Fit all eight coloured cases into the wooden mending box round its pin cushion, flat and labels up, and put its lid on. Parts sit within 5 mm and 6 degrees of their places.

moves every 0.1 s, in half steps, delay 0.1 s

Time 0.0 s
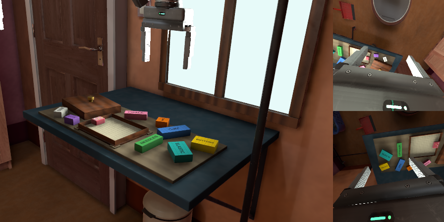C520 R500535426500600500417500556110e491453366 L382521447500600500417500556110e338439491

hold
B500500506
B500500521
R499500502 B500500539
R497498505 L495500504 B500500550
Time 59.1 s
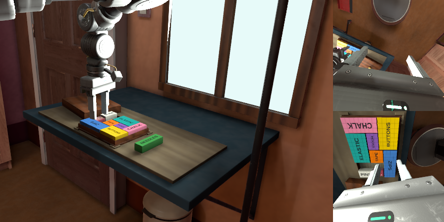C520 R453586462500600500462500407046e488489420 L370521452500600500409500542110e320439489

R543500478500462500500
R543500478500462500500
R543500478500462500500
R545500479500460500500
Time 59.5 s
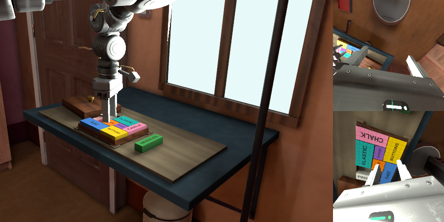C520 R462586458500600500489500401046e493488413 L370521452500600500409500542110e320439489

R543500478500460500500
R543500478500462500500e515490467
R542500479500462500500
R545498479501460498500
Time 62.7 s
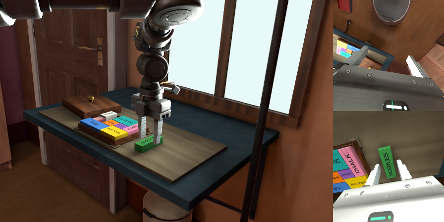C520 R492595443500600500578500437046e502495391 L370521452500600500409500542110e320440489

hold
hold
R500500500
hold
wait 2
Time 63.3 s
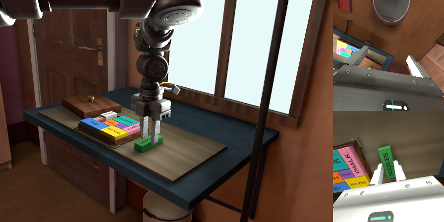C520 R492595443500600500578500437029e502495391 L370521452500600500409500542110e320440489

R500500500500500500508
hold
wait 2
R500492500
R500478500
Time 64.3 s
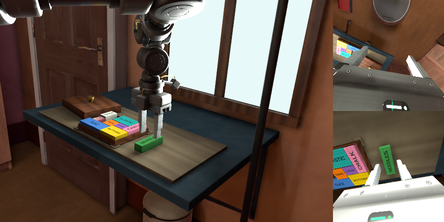C520 R492588443500600500578500437046e503491390 L370521452500600500409500542110e320440489

R499504502
R500506500
R500504500
hold
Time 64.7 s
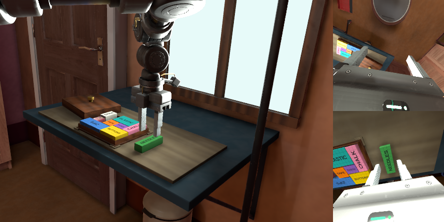C520 R492589443500600500578500437046e503492390 L370521452500600500409500542110e320440489

hold
hold
R500508500
R500516500
R500522500500498500500
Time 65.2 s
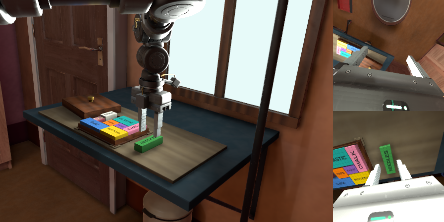C520 R492590443500600500578500437046e503493390 L370521452500600500409500542110e320440489

R500522500
R500518500
R500514500
hold
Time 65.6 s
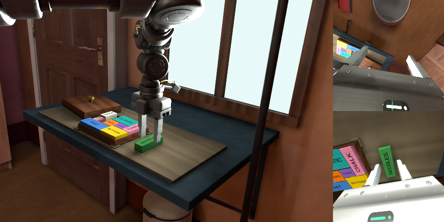C520 R492594443500600500578500438046e502495391 L370521452500600500409500542110e320440489

hold
hold
R500500500500500500480
hold
hold
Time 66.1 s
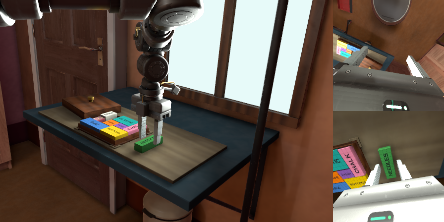C520 R492595443500600500578500438043e503495391 L370521452500600500409500542110e320440489

hold
hold
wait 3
R498486499
R497472501
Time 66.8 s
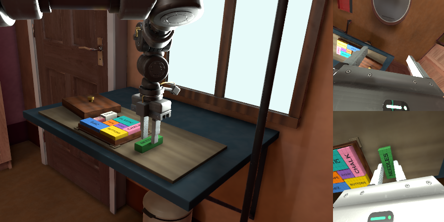C520 R492594443500600500578500438029e503495391 L370521452500600500409500542110e320440489

R487458511
R474454525
R453456547500502500500
R438468562e473474569
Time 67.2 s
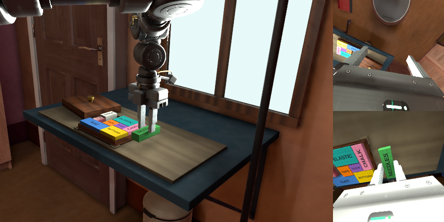C520 R487585448500600500578500437029e501490395 L370521452500600500409500542110e320440489

R425480578e462480589
R421492581
R416500582
R417502581
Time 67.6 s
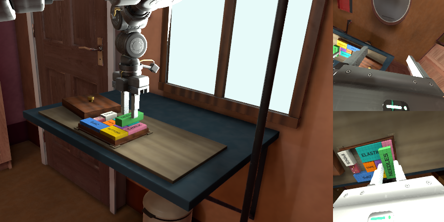C520 R471583464500600500578500437029e493488413 L370521452500600500409500542110e320440489

R425504574500502500500
R438508562
R455510546
R471510530502500501500
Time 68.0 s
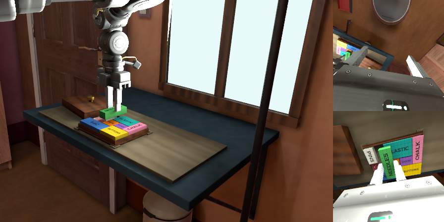C520 R458585478500600499577500436029e482490428 L370521453500600500409500542110e320440489

R488508514
R496508503
R500504500
hold
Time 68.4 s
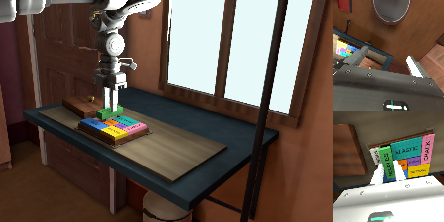C520 R456586479500600500577500436029e481492430 L370521452500600500409500542110e320440489

hold
R500502500
R501506498
R501510498
R500512500
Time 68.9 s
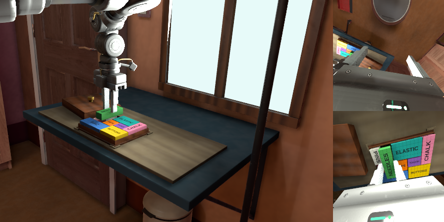C520 R456587479500600500577500436029e481492430 L370521452500600500409500542110e320440489

R499516502
R500518500
R498516499
R498514499
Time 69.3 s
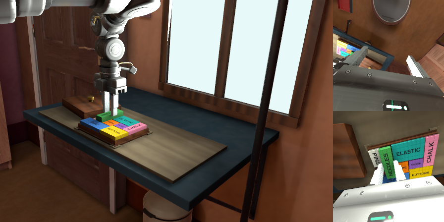C520 R456590480500600500577500436029e481495430 L370521452500600500409500542110e320440489

R500510500
R500508500500500500507
hold
R500500500
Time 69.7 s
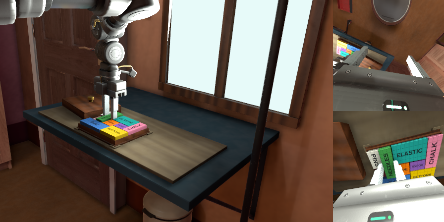C520 R456592479500600500577500436029e481496430 L370521452500600500409500542110e320440489

hold
hold
hold
R500486500
R499470502500500500505
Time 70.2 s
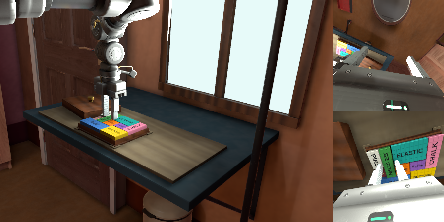C520 R456592479500600500577500436036e481496430 L370521452500600500409500542110e320440489

R492454511500502500500e489466508
R480450526500504500500
R466466548500508500500
R454488566498508499500
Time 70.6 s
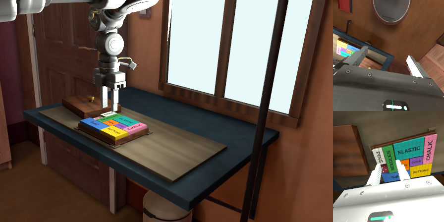C520 R454583483500600500576501435041e477490434 L370521452500600500409500542110e320439489

R446500580498508499500
R441500586500508500500
R438500587500508500500
R440500584501508498500
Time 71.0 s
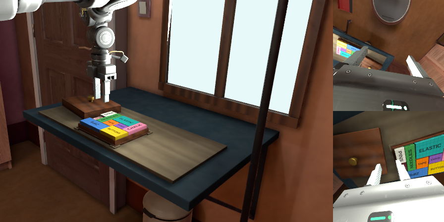C520 R442583500499600499572500430041e459492448 L370521453500600500409500542110e320439489

R446500578501508498500
R456502567501508498500
R468506549502506501500
R479508532502506501500
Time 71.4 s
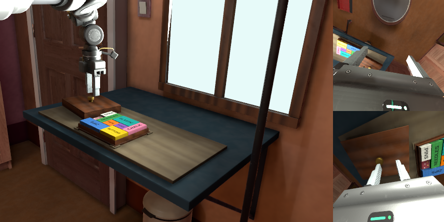C520 R432583515500600499568499426041e437497457 L370521453500600500409500542110e320439489

R492508516
R499508506
R502504501
hold
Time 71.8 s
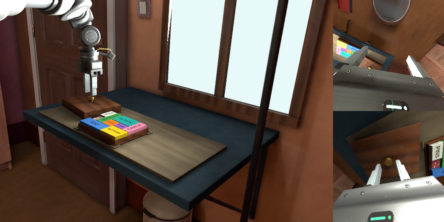C520 R430585518500600500566500425041e433499458 L370521452500600500409500542110e320439489

hold
R502506501
R502516501501500498500
R500522500
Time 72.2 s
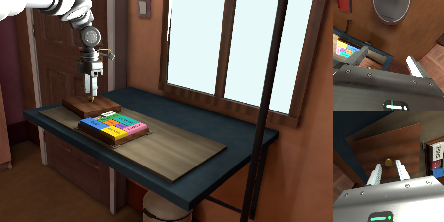C520 R430585518500600500566500425041e433499458 L370521452500600500409500542110e320439489

R500522500
R500518500
R500514500
hold
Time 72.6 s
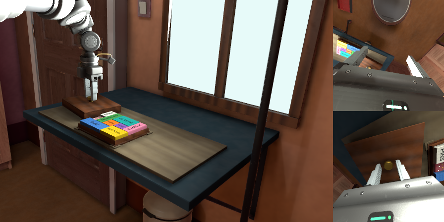C520 R430590518500600500566500425041e432503459 L370521452500600500409500542110e320439489

hold
hold
R501500498500500500478
hold
hold
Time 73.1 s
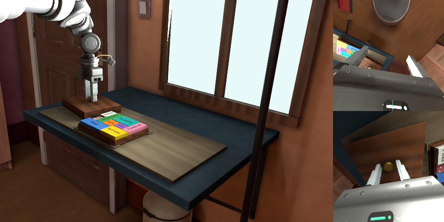C520 R430590518500600500566500425041e432503458 L370521452500600500409500542110e320439489

hold
R500500500
hold
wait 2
R500486500
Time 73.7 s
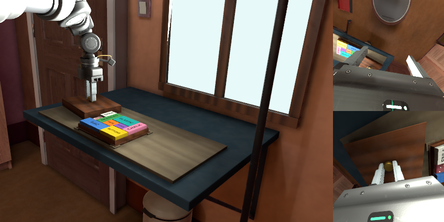C520 R430591518500600500566500425024e432503458 L370521452500600500409500542110e320439489

R500472500
R500456500
R501448498
R507454486500498500500
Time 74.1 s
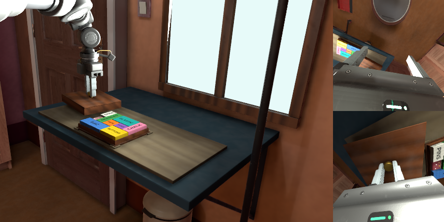C520 R431583518501600500566500425024e434497458 L370521452500600500409500542110e320439489

R517468473500496500500
R533484450500494500500
R543494430499494502500e610472454
R552498414499494502500
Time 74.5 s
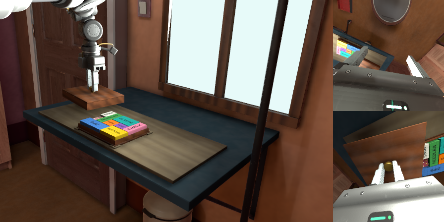C520 R436579509501600501569500428024e451491452 L370521453500600500409500542110e320440489

R555498409500494500500
R556498410500492500500e598478434
R556498410e585474434
R556498407497494501500e577476432
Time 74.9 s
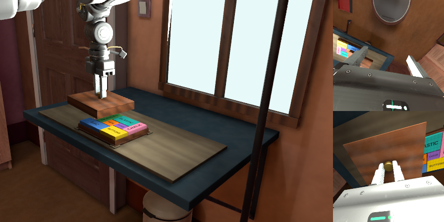C520 R446579493501600501572500431024e467488442 L370521452500600500409500542110e320440489

R556500407497492501500
R550504418500492500500
R543508430500494500500
R531510449498496499500
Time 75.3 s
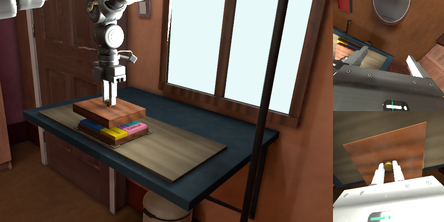C520 R458580473500600501576500434024e485485424 L370521452500600500409500542110e320440489

R519508467498496499500
R507508486
R502506496
hold
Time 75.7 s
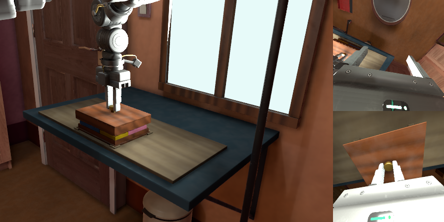C520 R461582469501600500577500436024e488486421 L370521452500600500409500542110e320440489

hold
hold
R498504499
R498508499
R500512500
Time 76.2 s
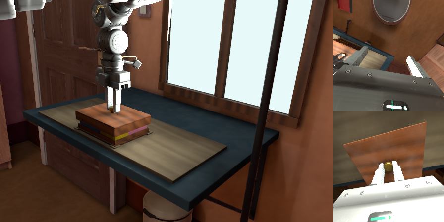C520 R461583469501600500577500436024e487487421 L370521452500600500409500542110e320439489

R500514500
R501518498
R500518500
R500518500
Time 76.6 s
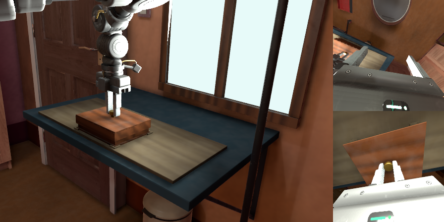C520 R461587469501600500577499436024e487490421 L370521452500600500409500542110e320439489

R498516499
R498512499
R500508500
hold
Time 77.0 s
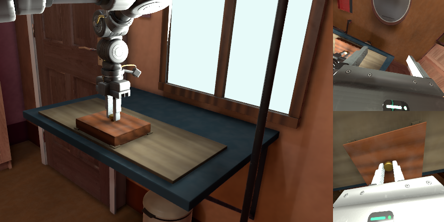C520 R461589469501600500577500436024e487492422 L370521452500600500409500542110e320439489

hold
hold
R500502500500500500517
hold
hold
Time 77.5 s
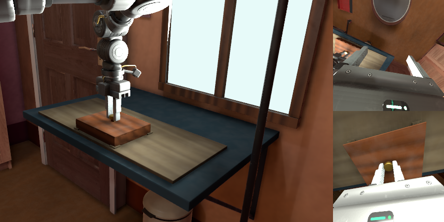C520 R461589469501600500577500436034e487492422 L370521452500600500409500542110e320440489

hold
R500498500500500500529
R500482500
R498462499
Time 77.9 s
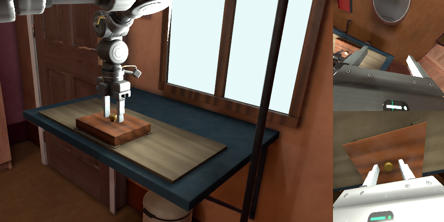C520 R461589469501600500577500436063e487492422 L370521452500600500409500542110e320440489

R497434496e502452488
R496414491e503440481
R491406479e504438475
R484410467e503430468
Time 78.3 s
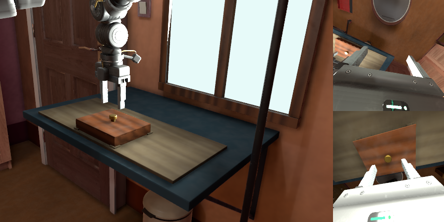C520 R460573467501600501577500436070e488480418 L370521452500600500409500542110e320439489

R478428457e502432467
R478446452e503446468
R480466460
R487482473
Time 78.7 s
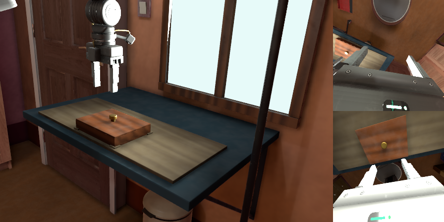C520 R456561459501600501577500436070e489471413 L370521452500600500409500542110e320439489

hold
R497498496
R500500500
hold
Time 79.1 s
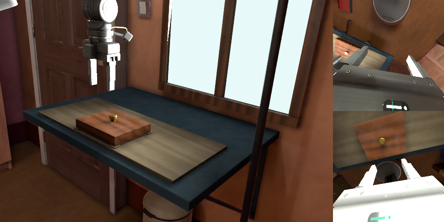C520 R455560456501600500577500436070e489469411 L370521452500600500409500542110e320439489

hold
hold
hold
hold
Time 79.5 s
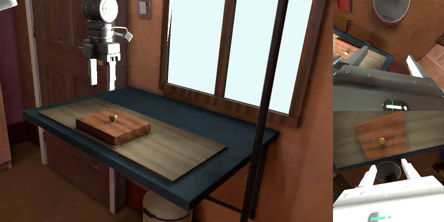C520 R455560456501600500577500436070e489469411 L370521452500600500409500542110e320439489

hold
hold
hold
hold
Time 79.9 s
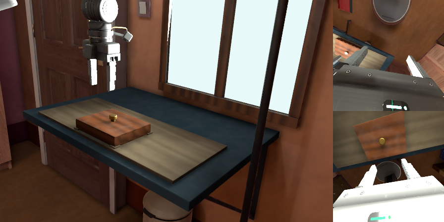C520 R455560456501600500577500436070e489469411 L370521452500600500409500542110e320439489

done
